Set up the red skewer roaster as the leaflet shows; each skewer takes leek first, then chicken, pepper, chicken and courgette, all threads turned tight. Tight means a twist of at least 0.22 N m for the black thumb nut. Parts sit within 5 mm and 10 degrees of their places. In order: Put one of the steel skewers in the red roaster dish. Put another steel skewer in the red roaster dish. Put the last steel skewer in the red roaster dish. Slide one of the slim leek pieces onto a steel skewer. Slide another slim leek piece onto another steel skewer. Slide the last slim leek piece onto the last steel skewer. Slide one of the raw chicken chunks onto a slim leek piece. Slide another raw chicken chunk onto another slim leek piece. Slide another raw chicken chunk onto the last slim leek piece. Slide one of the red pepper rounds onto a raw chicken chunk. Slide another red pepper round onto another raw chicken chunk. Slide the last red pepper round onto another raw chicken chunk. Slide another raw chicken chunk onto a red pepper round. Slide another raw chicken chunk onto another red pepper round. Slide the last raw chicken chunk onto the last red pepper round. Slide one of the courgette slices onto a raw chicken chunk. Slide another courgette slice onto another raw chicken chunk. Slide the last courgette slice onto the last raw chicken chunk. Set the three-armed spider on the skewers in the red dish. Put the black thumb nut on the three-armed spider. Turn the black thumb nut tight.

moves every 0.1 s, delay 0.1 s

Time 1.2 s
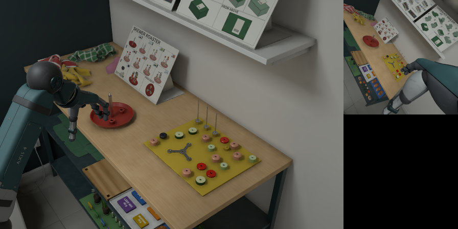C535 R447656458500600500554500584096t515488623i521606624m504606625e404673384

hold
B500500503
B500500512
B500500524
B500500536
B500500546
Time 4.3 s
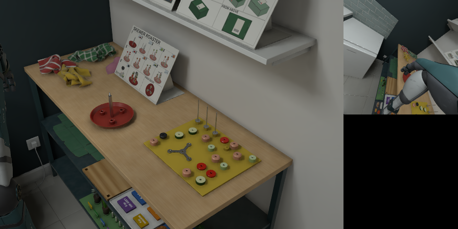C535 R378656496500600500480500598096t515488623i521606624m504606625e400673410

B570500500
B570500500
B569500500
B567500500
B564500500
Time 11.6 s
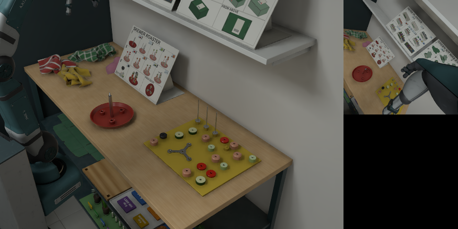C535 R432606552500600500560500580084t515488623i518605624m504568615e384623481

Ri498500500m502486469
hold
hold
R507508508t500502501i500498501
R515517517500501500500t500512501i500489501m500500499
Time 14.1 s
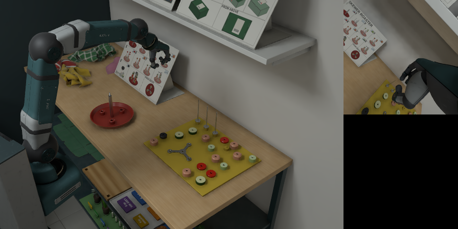C535 R496689599503600503572496569007t518531606i518563608m506543574e415626515

R538541516501503499500
R540539516501503499500
R541539516501503499500
R541538516
R542537516501502499500
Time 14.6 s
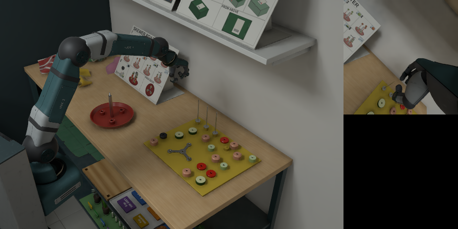C535 R516710607504600503575495566007t518532606i518563608m506543574e433638529

R542537515501502499500
R538539514501502499500
R531539512501502499500
R520534507
R509528503
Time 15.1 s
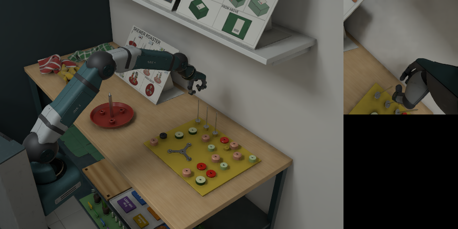C535 R535730615504600503577495563007t518532606i518563608m506543574e448656538

R503516500
hold
hold
hold
hold
R500511501
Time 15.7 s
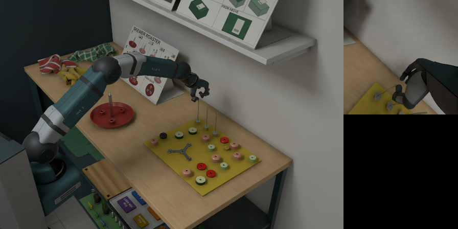C535 R536736615505600504578494563007t518532606i518563608m506543574e449657539

R500523502
R500532502
R500534501
R500530500
R500523500
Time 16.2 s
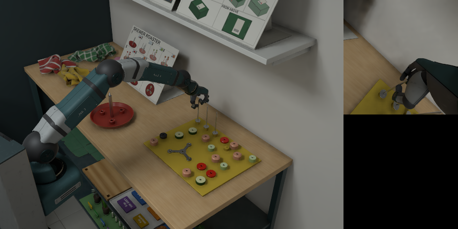C535 R536749616505600504577494563007t518532606i518563608m506543574e452664541

R500513499
hold
R500500500
Rt500505500i500495500
hold
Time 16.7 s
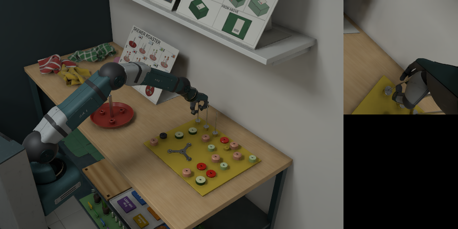C535 R536754615505600504577494563007t518532606i518563608m506543574e452665542

Ri501495500
Ri501495500
Ri501495500
Rt500501500i500495500
Rt500498499i500499499
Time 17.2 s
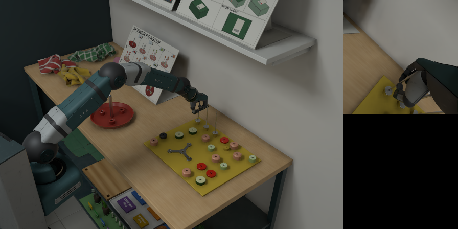C535 R536754616505600504577494563000t518536606i519555608m506543574e452665542

Rt500500499i500498498m500500497
hold
Rt500503499i500498499m500500497
Rm500500497
Ri500498499m500500497
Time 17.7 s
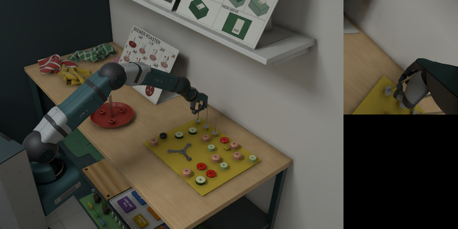C535 R536754616505600504577494563000t517536606i519553607m506543571e452665542

Rm500500497
R500498500m500500497
R500491500m500501498
R500482500
R498469500
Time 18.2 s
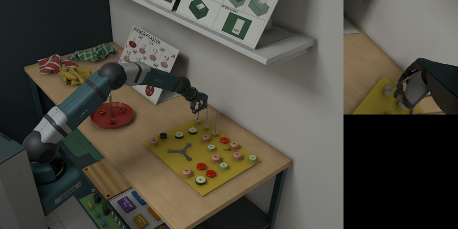C535 R536752616505600504577494563000t517536606i519553607m507544567e451663541

R495458500
R487452501500498500500
R477452503500497500500
R465459505500496501500
R456468506499495501500
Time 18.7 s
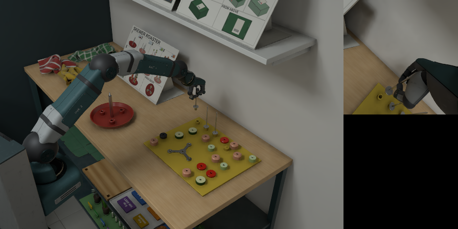C535 R529730616505600505576493565000t517536606i519553607m507544567e442650537

R450478507499493500500
R446485508500493500500
R444488508500493501500
R444489508499492501500
R444490509499491501500
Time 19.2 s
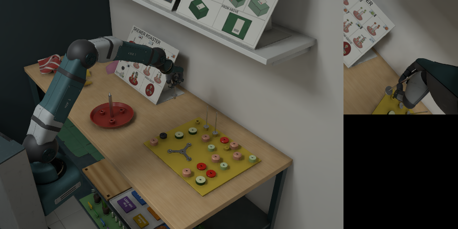C535 R503720620505600505567493574000t517536606i519553607m507544567e427637532

R443491510500491501500
R443491512500491501500
R444492514500490501500
R444494517500490501500
R445497520500490501500
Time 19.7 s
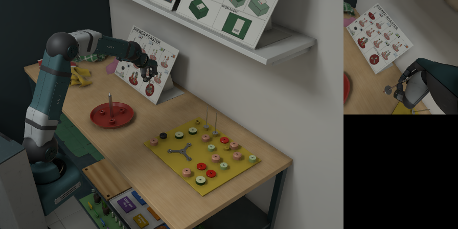C535 R477715624504600505555493583000t517536606i519553607m507544567e416631528

R446500523500489501500
R447506524500489500500
R453519523500490500500
R461532519500492501500
R473545514500495501500
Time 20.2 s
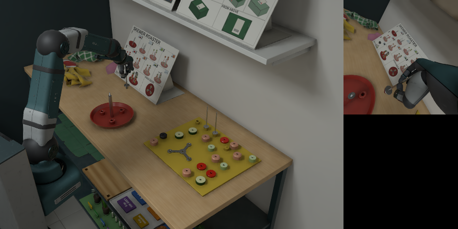C535 R449720636503600506538494592000t517536606i519553607m507544567e409631532

R484551508
R493551503
R497545501
R499534500
R500523500
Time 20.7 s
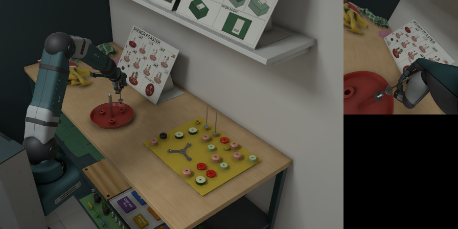C535 R443742639502600506535494594000t517536606i519553607m507544567e412638542

R500511499
hold
hold
hold
R500500501
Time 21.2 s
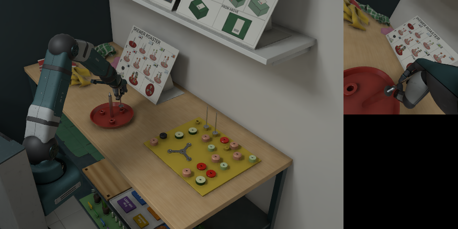C535 R443749639502600506535494594000t517536606i519553607m507544567e413640545

R501501501
R500502500
R500503500
R500503500
R500503500
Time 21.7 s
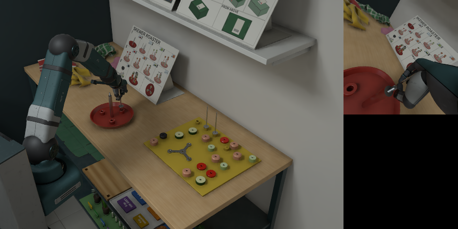C535 R443750639502600506535494594000t517536606i519553607m507544567e413641546

hold
hold
hold
R500503499
R501505499
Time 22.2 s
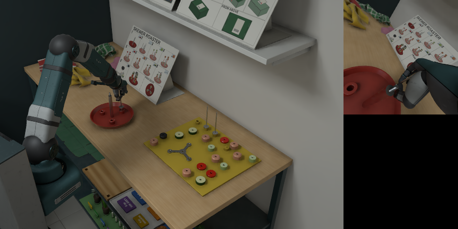C535 R443751639502600506535494594000t517536606i519553607m507544567e413641546

R501507499
R500506499
R500503499
hold
hold
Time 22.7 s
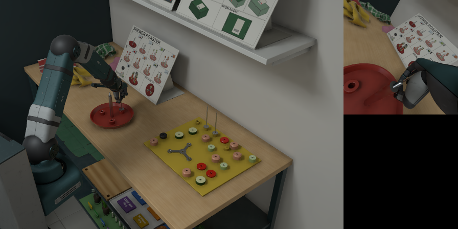C535 R443753638502600506535494594000t517536606i519553607m507544567e414642547

R500500500i500499500
Rt501500500i500499500
Rt500498500i500502500
Rt500495500i500504500
Rt500493500i499509500m500500502
Rt500495501
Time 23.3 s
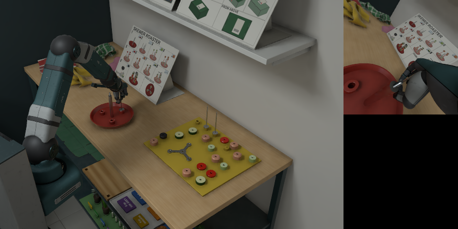C535 R443753638502600506535494594001t518534606i519555607m507544567e414642547

Rt500500501m500499505
Rm500499505
Rm500500504
Rm500500503
hold
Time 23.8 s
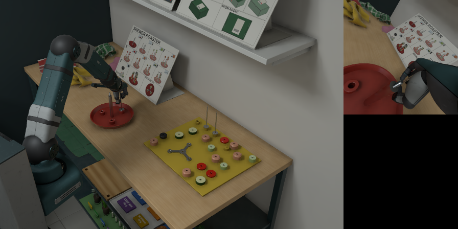C535 R443753638502600506535494594007t518531607i518563608m507543574e414642547

hold
R500486500
R500471500
R500457499
R503450498
R513452490500503500500
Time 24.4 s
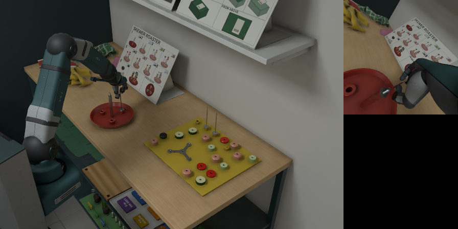C535 R443740638502600506535494593007t518531607i518563608m507543574e411636539

R525462480500506500500
R536479471500508500500
R544494468499510500500
R550501470499511500500
R553503473500511500500
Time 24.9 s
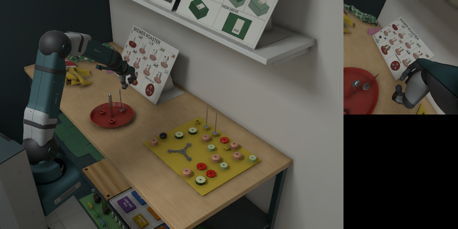C535 R459727626503600506547494588007t518531607i518563608m507543574e413631529

R556503478500511500500
R558502483500511500500
R560502485500510500500
R560502485500510499500
R559501485500509499500
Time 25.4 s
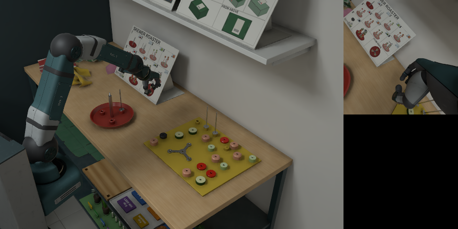C535 R488728617503600505563494577007t518531607i518563608m507543574e424635530

R559501485500509499500
R559502486500509500500
R558502486500509500500
R558501485500508499500
R558501485500507499500
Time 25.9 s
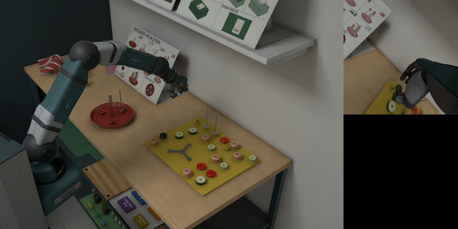C535 R515729611504600504574495567007t518531607i518563608m507543574e435641532

R556503486500507499500
R552506487501507499500
R539512490501505499500
R524516493500503499500
R512511496
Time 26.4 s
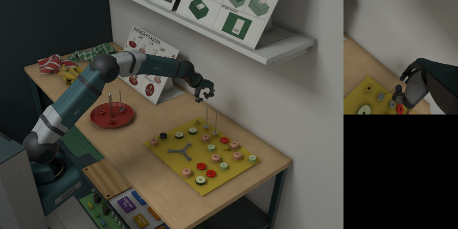C535 R543732604504600504582494557007t518531607i518563608m507543574e451656534

R504504499
hold
hold
R500511500
R500523500
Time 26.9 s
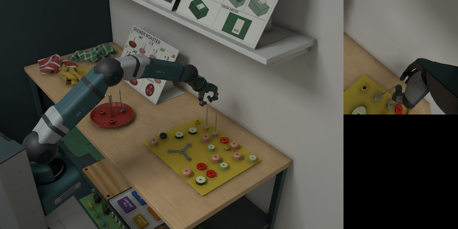C535 R545734603505600504582494557007t518531607i518563608m507543574e451657534

R500532500
R500534500
R500530500
R500523500
R500513500
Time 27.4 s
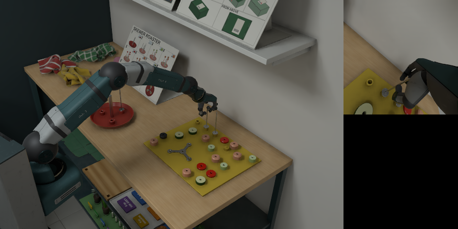C535 R545750603505600504582494557007t518531607i518563608m507543574e455663537

hold
hold
Rt500505499i500495500
hold
Rt500504500i501495500
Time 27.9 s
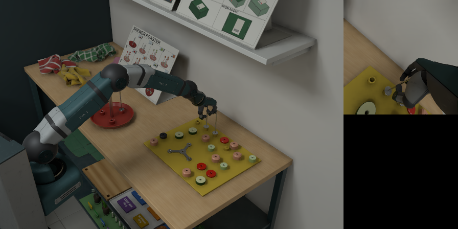C535 R545752603505600504582494557003t518534606i518560608m507543574e455664537

Ri501495500
Ri501495500
Rt500501500i500495500
Rt500499499i500499499
Rt500500499i500499499m500500498
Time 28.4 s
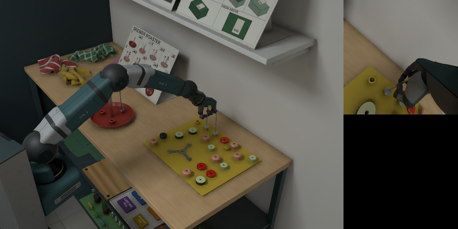C535 R545752603505600504582494557000t518536607i519553608m507543574e455664537

Rm500500497
Rt500502499i500498499m500500497
Rm500500497
Rm500500497
hold
R500498500
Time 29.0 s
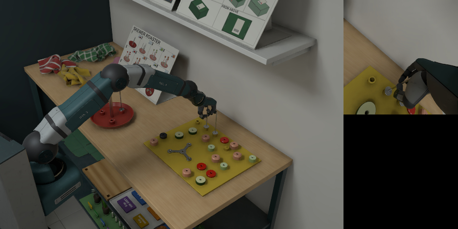C535 R545752603505600504582494557000t517536606i519553607m507544569e455664537

R500491500
R500481500
R498468500
R495457501500499500500
R486452503500498500500
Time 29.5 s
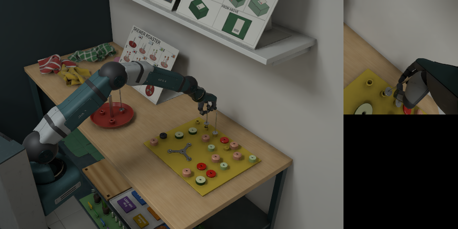C535 R544743603505600504582494557000t517536606i519553607m507543569e452658535

R476452505500497500500
R464460508500496501500
R455470511500494501500
R448480513500493500500
R445487513500492500500m500500499
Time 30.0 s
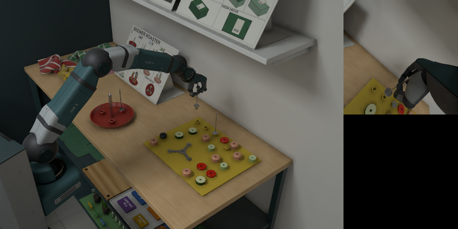C535 R527722607505600504578493563000t517536606i519553607m507543569e438642531

R444490513499492501500t500502499i500498499
R444491514499492501500m500501498
R444491514500492501500
R443491514500491501500t501503499
R442491513500491501500
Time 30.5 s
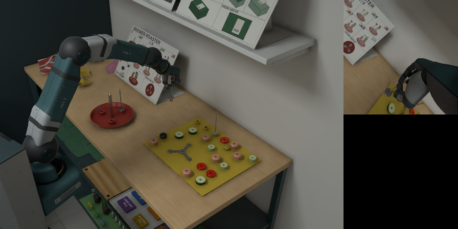C535 R499717614505600505568493573000t517536606i519553607m507544567e423633527

R443492513500491501500
R442493511500490501500
R441494508499490500500
R441496505499490501500
R440498503500490501500
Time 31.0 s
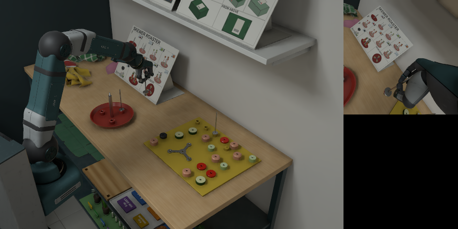C535 R469713618504600505554493584000t518537606i519553607m507544567e410627520

R440501500500490501500
R442506498500490500500
R447518498500490500500
R454531499500491501500
R467544500499494501500
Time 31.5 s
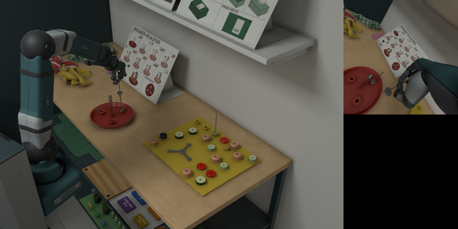C535 R444716617503600506539493592000t518537606i519553607m507544567e403624515

R479551500500496501500
R489552501
R496547501
R499535500
R499523499500500500500
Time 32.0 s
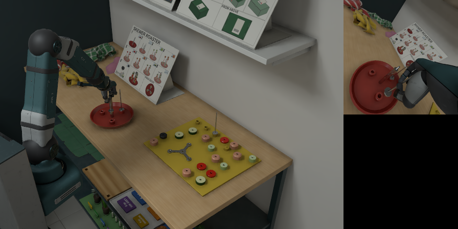C535 R434743617502600506533494594000t518537606i519553607m507544567e406629529

R499511499
Rt500501500
Rm500499501
hold
Rt500502499
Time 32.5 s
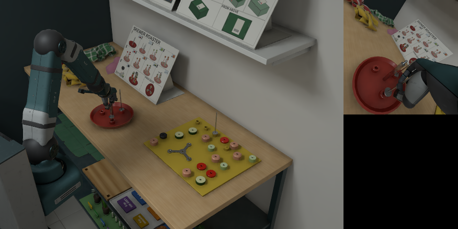C535 R434747617502600506533494594000t518536606i519553607m507544567e407630531

R501500501
R501501502
R500502501
R500503500
R500503500
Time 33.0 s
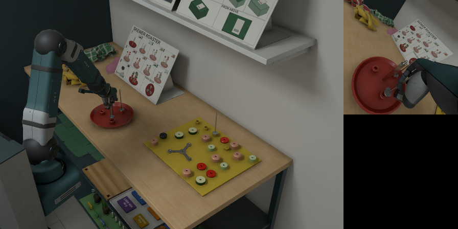C535 R434748617502600506533494594000t518537606i519553607m507543568e407631531

R500503500
R500502500
hold
hold
R500502499
